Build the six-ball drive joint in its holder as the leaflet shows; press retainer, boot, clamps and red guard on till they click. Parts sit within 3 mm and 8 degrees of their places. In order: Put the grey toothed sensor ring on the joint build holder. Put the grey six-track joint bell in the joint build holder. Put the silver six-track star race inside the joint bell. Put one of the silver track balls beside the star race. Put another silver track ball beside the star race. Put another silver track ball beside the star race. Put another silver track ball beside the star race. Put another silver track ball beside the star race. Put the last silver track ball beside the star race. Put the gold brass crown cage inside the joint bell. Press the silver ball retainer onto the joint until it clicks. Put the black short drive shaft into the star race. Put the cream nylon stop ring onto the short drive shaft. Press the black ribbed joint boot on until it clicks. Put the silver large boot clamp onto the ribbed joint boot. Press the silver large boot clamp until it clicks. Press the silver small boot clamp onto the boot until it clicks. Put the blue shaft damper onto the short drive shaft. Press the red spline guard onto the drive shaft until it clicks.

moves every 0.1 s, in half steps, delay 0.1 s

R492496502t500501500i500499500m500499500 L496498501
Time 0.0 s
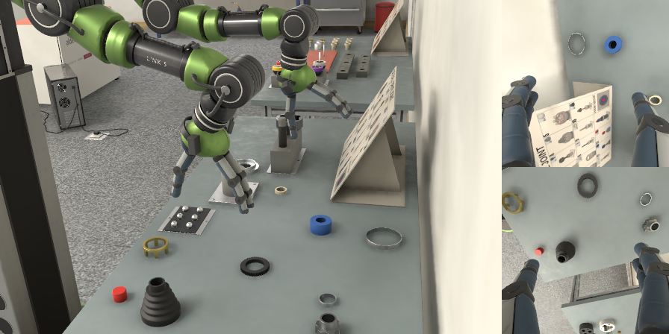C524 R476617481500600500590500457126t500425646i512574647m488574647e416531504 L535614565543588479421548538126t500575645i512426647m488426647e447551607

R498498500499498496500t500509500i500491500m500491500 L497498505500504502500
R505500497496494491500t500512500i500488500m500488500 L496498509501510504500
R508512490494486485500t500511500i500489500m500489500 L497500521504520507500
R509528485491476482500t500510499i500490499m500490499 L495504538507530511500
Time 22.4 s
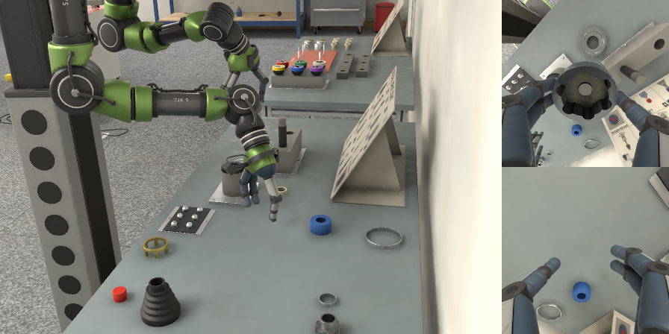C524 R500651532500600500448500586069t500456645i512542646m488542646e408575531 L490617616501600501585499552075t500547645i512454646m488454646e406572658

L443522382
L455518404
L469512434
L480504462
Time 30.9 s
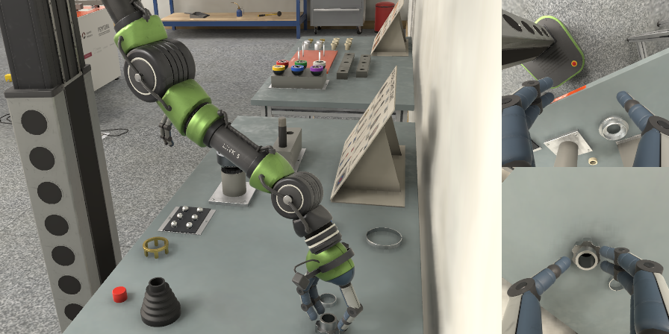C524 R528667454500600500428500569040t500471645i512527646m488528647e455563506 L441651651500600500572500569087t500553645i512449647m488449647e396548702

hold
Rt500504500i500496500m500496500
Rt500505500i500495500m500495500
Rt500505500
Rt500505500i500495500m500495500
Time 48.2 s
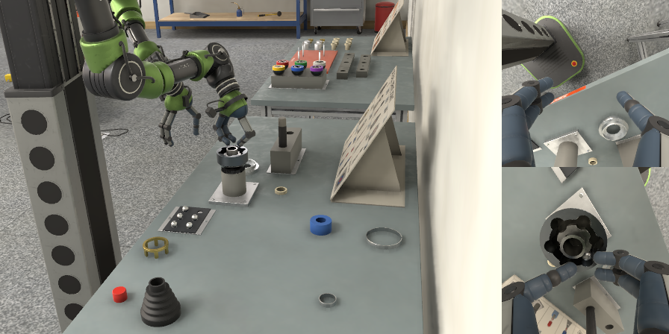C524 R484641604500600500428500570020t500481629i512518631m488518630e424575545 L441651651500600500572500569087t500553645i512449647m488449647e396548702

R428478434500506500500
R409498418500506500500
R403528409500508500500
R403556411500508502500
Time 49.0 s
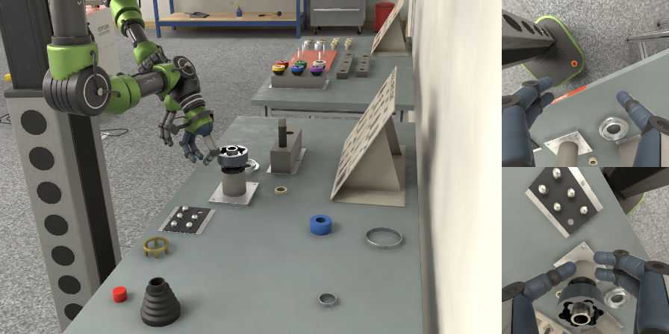C524 R459650582500600500433500574021t500480630i512518631m488518630e409575519 L441651651500600500572500569087t500553645i512449647m488449647e396548702

R446592450500504500500
R460570463
R476544477
R489522488
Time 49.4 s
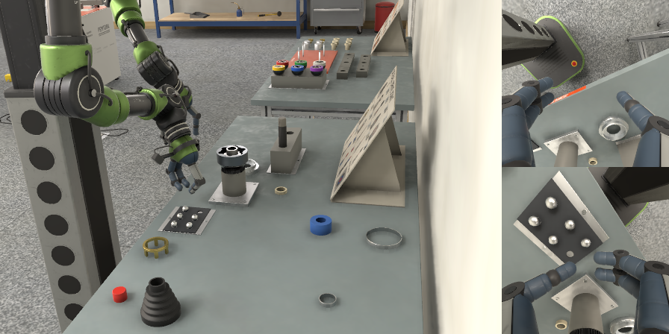C524 R451664575500600500434500575021t500480630i512518631m488518630e409574515 L441651651500600500572500569087t500553645i512449647m488449647e396548702

hold
hold
hold
R500510498
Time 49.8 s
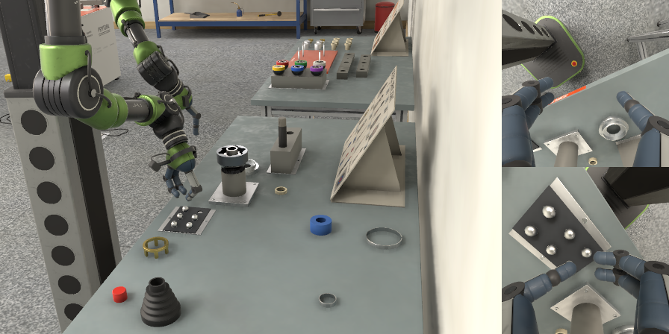C524 R450665574500600500434500575021t500480630i512518631m488518630e409574515 L441651651500600500572500569087t500553645i512449647m488449647e396548702

R498524499
R498540499
R498550500
R500548500
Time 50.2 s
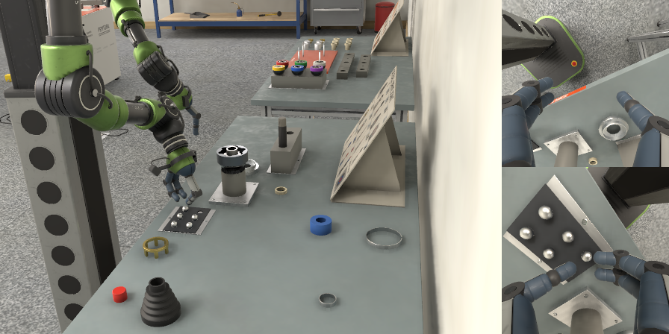C524 R450670574500600500434500575021t500480630i512518631m488518630e410574517 L441651651500600500572500569087t500553645i512449647m488449647e396548702

R500540498500502500500
R500524498
R500512498
hold
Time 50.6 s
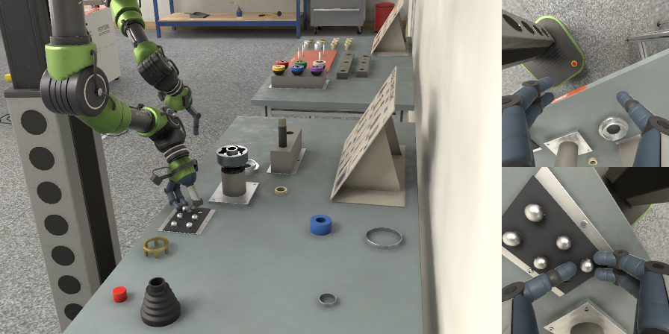C524 R450675574500600500435500576021t500481629i512518631m488518630e411575519 L441651651500600500572500569087t500553645i512449647m488449647e396548702

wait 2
Rt500504501i500495500m500496501
hold
Rt500504501i500495500m500495501
Rt500504501i500495500m500495500
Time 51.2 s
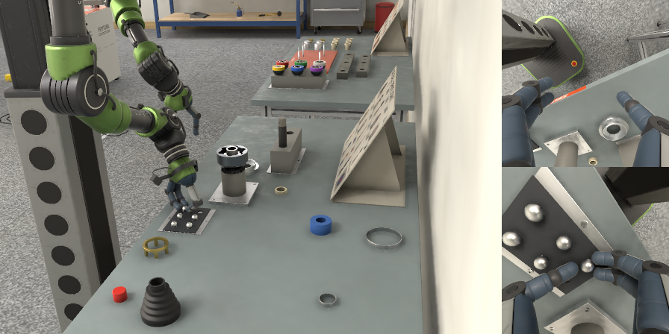C524 R450675574500600500435500576015t500484629i512515631m488516631e411575519 L441651651500600500572500569087t500553645i512449647m488449647e396548702

Rt500504501i500495500m500494500
Rt500502501i500495500m500494500
Rt500500501i500499499m500499499
Rt500502499i500498498m500499498
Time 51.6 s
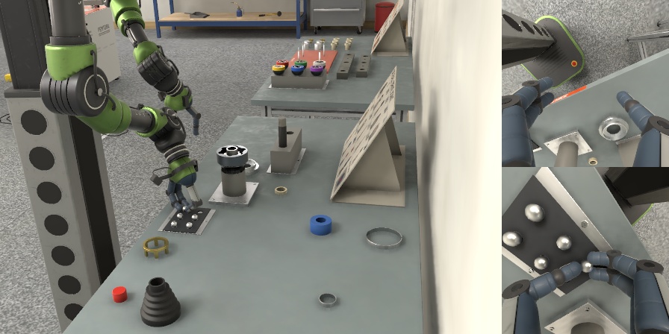C524 R450675574500600500435500576007t500487629i512511632m488511632e411575519 L441651651500600500572500569087t500553645i512449647m488449647e396548702

Rt500504497i500497497m500498497
Rt500504498
R500498498m500497499
R500490498i500497499
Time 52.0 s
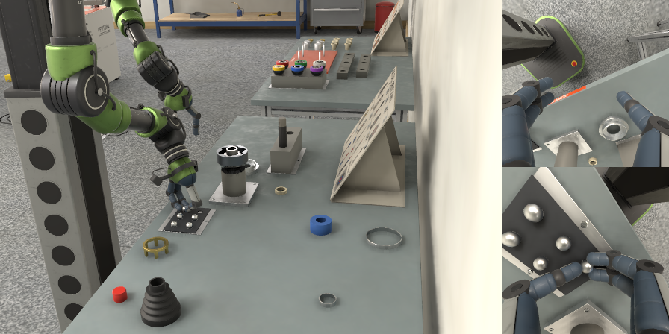C524 R450675574500600500435500576006t500487628i512510630m488511630e411575519 L441651651500600500572500569087t500553645i512449647m488449647e396548702

R502474501500494500500
R510454506500486500500i500498499
R522432515500476500500t500502499i500498499m500498499
R537408526500466500500
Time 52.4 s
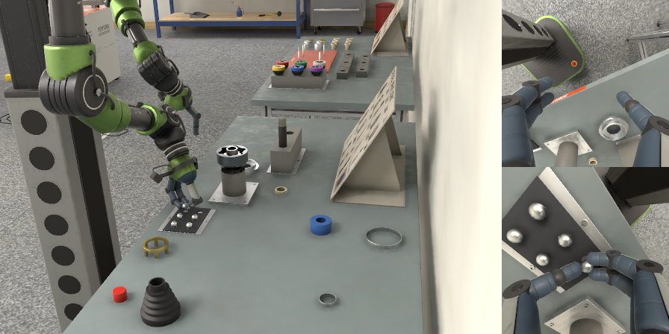C524 R450672575500600500433500574006t500487628i512510630m488511631e410575518 L441651651500600500572500569087t500553645i512449647m488449647e396548702

R550392533500458500500
R561382536500452500500
R565382537500450500500
R568388532500450498500t500503499m500497499
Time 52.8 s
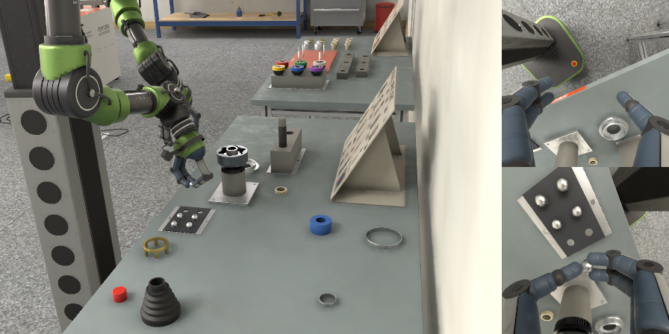C524 R458655580499600500418499557006t500487628i512510630m488511631e408574516 L441651651500600500572500569087t500553645i512449647m488449647e396548702

R567402528500450498500t500504498m500497498
R562420524500450498500
R557440521500450498500t500503499
R550458518501450498500t500502499m500498499
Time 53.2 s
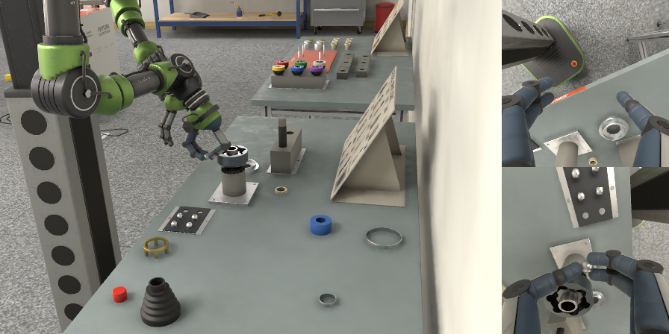C524 R468640585499600500406499533006t500488628i512510630m488511630e407574518 L441651651500600500572500569087t500553645i512449647m488449647e396548702

R546474517501450498500
R542486518502450500500
R538496519500450500500
R534506518500452500500
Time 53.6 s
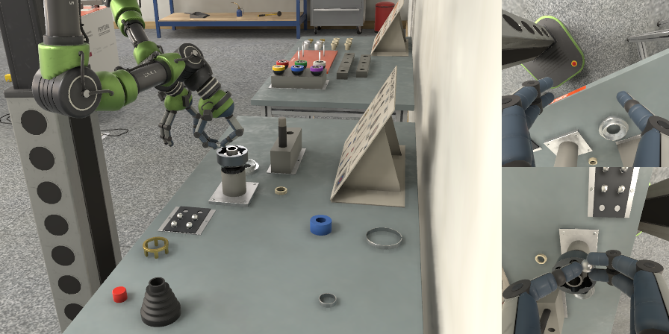C524 R475636588499600500400499506006t500487629i512510630m488511630e407575520 L441651651500600500572500569087t500553645i512449647m488449647e396548702

R527516516500458498500
R519528510501468498500
R512536505502478500500
R504538501
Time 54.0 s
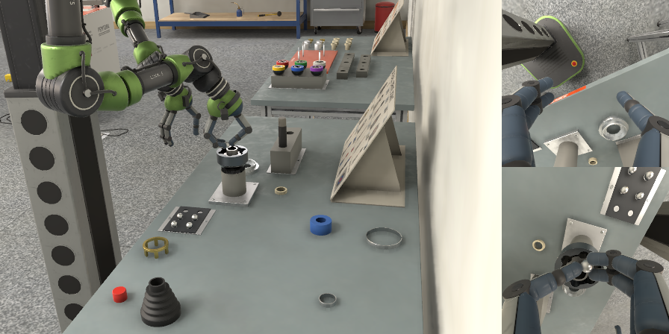C524 R479638590500600499401500486006t500487629i512510630m488511630e407575522 L441651651500600500572500569087t500553645i512449647m488449647e396548702

R500532500
hold
hold
hold
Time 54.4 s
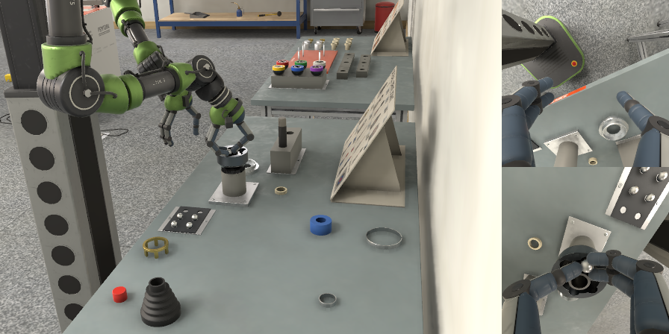C524 R480643591499600500402499481006t500487629i512510630m488511630e407575522 L441651651500600500572500569087t500553645i512449647m488449647e396548702

hold
R500500498t500502499i500499499m500499499
Rt500501500i500499500m500499500
Rt500499500i500501500m500501500
Rt500498500i500502500m500502500
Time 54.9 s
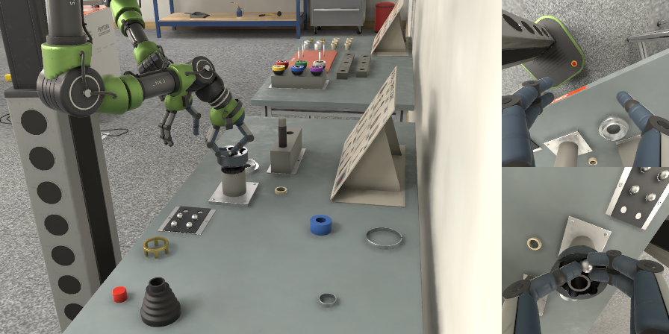C524 R480643591500600500402500481007t500487629i512511631m488511631e407575522 L441651651500600500572500569087t500553645i512449647m488449647e396548702

Rt500496500i500504500m500504500
Rt500495500i500505500m500505500
Ri500506500m500506500
Rm500504500
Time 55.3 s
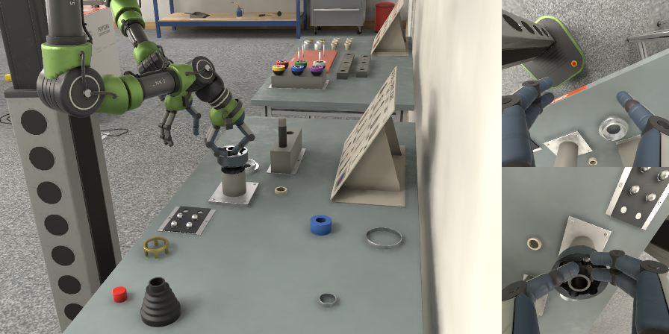C524 R480643591500600500402500481017t500482629i512516631m488516631e407575522 L441651651500600500572500569087t500553645i512449647m488449647e396548702

hold
Rt500499501
R500498498
R500486498500502500500
R499474496500506500500
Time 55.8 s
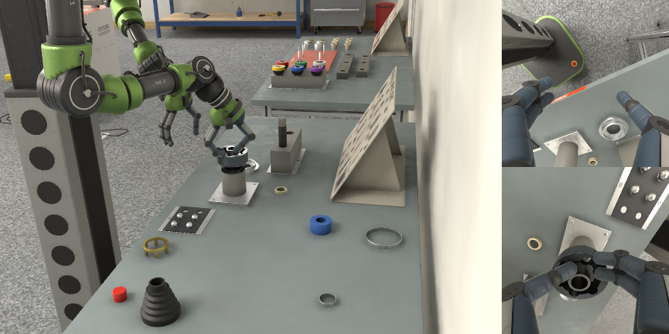C524 R480643591500600500402500481021t500481630i512518631m488518631e407575522 L441651651500600500572500569087t500553645i512449647m488449647e396548702

R493470487500516500500
R486474477500528500500
R477486465500540500500
R470498456500546500500
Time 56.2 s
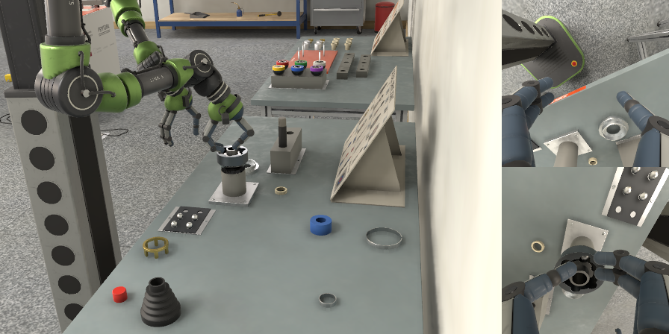C524 R479639588500600500400500493021t500481630i512518631m488518631e406575521 L441651651500600500572500569087t500553645i512449647m488449647e396548702

R467508451500550500500
R466516449500552498500
R466522449500554500500
R467528451498554500500
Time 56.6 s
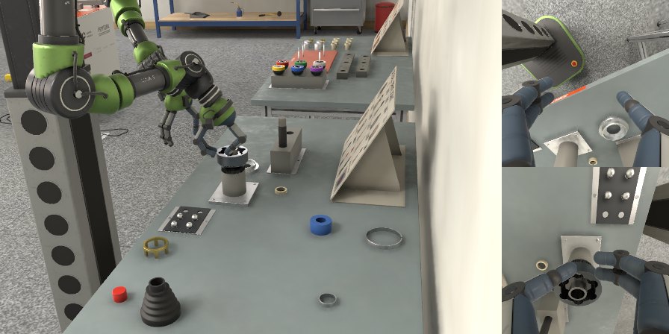C524 R473641581500600501402500520021t500481630i512518631m488518631e403574516 L441651651500600500572500569087t500553645i512449647m488449647e396548702

R465534453498552500500
R466538455498552500500
R466542457500552500500
R467546459500552500500
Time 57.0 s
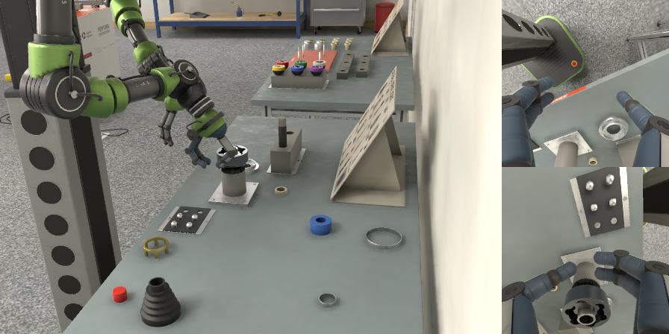C524 R468646574500600500412500547021t500481630i512518631m488518631e402573514 L441651651500600500572500569087t500553645i512449647m488449647e396548702

R465550461500552500500
R466552463498552500500
R466554465500552500500
R466554465500552500500
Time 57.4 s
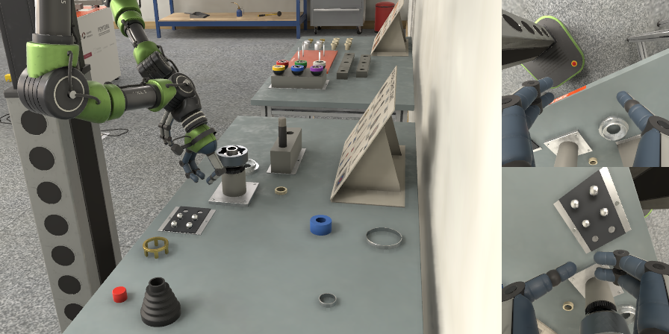C524 R464653569500600500426500567021t500481630i512518631m488518631e402573513 L441651651500600500572500569087t500553645i512449647m488449647e396548702

R469556467500552500500
R469554469498550500500
R477546475498542500500
R483536482500532500500
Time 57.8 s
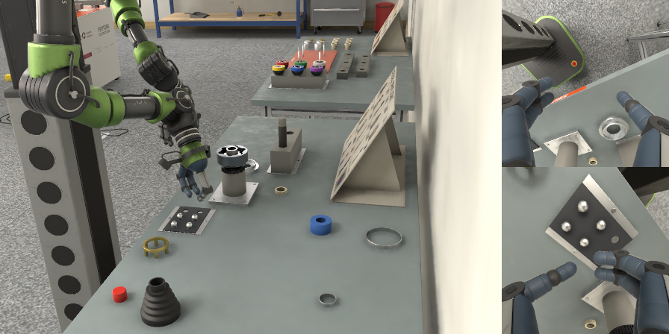C524 R459662564500600500447500585021t500481630i512518631m488518631e402573514 L441651651500600500572500569087t500553645i512449647m488449647e396548702

R489522488500520500500
hold
hold
hold
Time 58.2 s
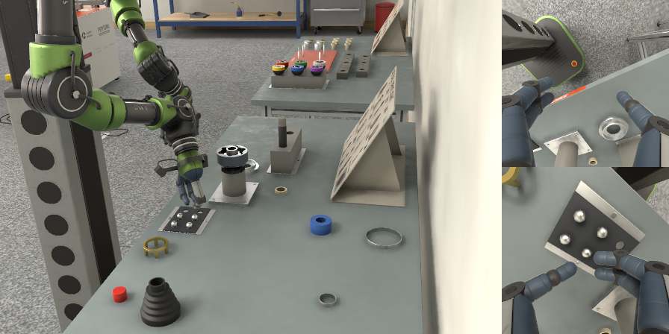C524 R457665562501600500457500590021t500481630i512518631m488518631e403573515 L441651651500600500572500569087t500553645i512449647m488449647e396548702

hold
R500512500
R500524500
R500542500500500502500
R500552500
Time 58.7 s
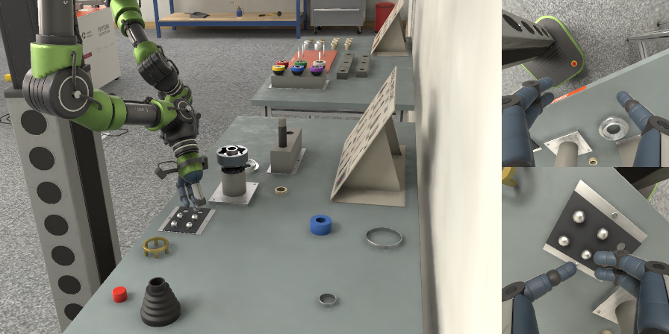C524 R457668562500600500457500590021t500481630i512518631m488518631e404574516 L441651651500600500572500569087t500553645i512449647m488449647e396548702

R500548498
R500540498
hold
R500512498
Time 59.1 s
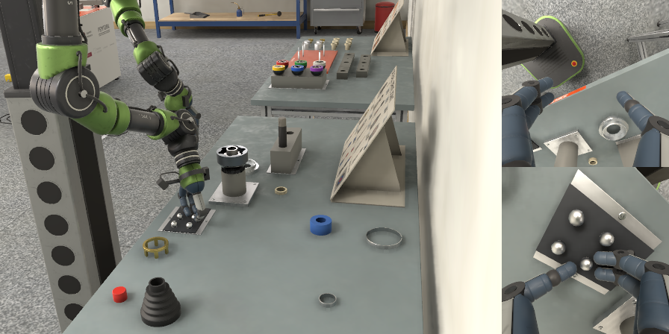C524 R457675562500600500457500590021t500481630i512518631m488518631e406574518 L441651651500600500572500569087t500553645i512449647m488449647e396548702

hold
Rt500499501
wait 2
Rt500503501i500495500m500495500
hold
Rt500504501i500495500m500495500
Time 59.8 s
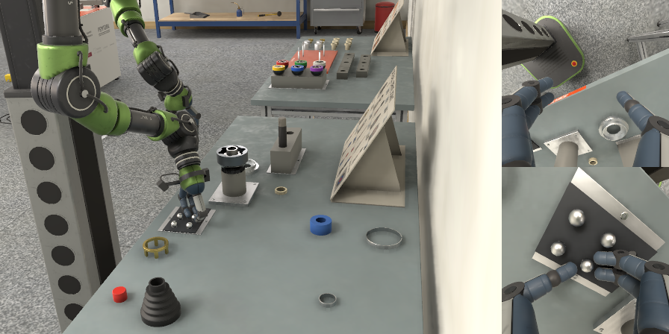C524 R457675562500600500457500590017t500483628i512516631m488516631e406574519 L441651651500600500572500569087t500553645i512449647m488449647e396548702

Rt500503501i500495500m500495500
Rt500503501i500495500m500495500
Rt500498501i500495500m500495500
Rt500499501i500499500m500499500
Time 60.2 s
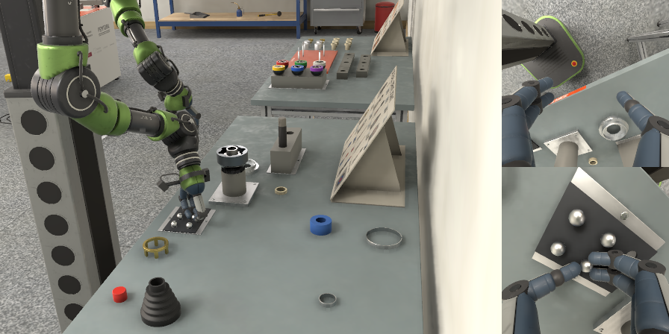C524 R457675562500600500457500590008t500486628i512511631m488510631e406574519 L441651651500600500572500569087t500553645i512449647m488449647e396548702

Rt500501500i500499499m500499499
Rt500504499i500498498m500499498
Rm500498498
R498500499t500504499
R498490499i500497499
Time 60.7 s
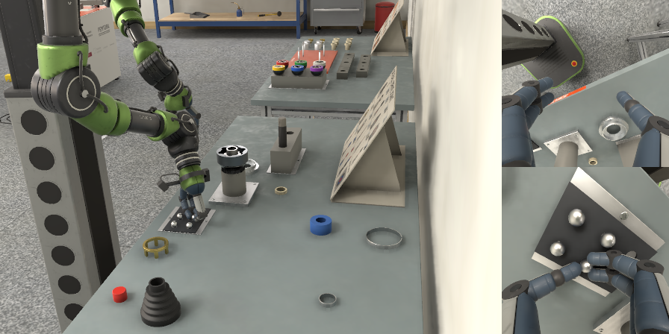C524 R457675562500600500457500590007t500487628i512511630m488510630e406574519 L441651651500600500572500569087t500553645i512449647m488449647e396548702

R499474502500498500500
R501452506
R507428519500496500500
R516406537500494500500
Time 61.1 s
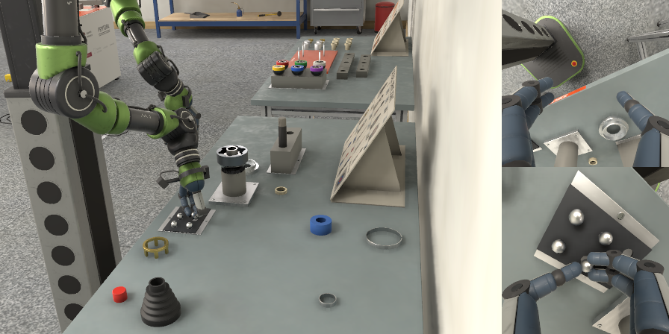C524 R457671563500600500456500590006t500487628i512511631m488510630e405574517 L441651651500600500572500569087t500553645i512449647m488449647e396548702

R522392556500490500500
R529386573500488500500
R532388585500486500500
R536392592500484500500
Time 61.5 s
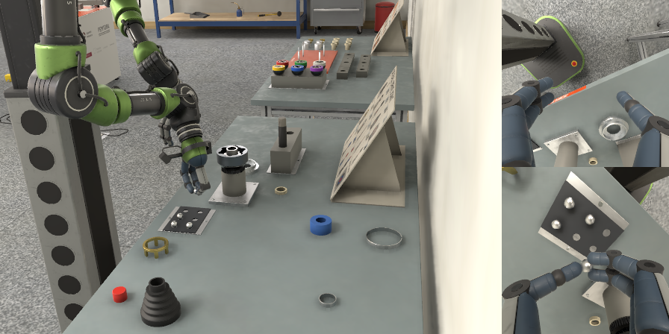C524 R460657570500600500452500588006t500487628i512511631m488510630e406574517 L441651651500600500572500569087t500553645i512449647m488449647e396548702

R541402597500482500500
R549414605500480500500
R556434608500478500500
R562456608500478500500
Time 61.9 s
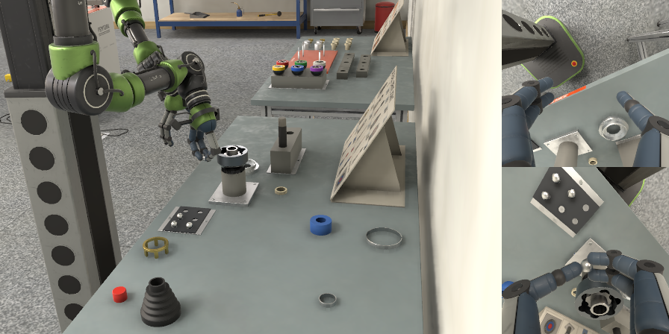C524 R466641585500600500445500583006t500487628i512511631m488510630e412576526 L441651651500600500572500569087t500553645i512449647m488449647e396548702

R557482593500480502500
R544506567
R526524539500492500500
R510534516t500504498i500496498m500498500
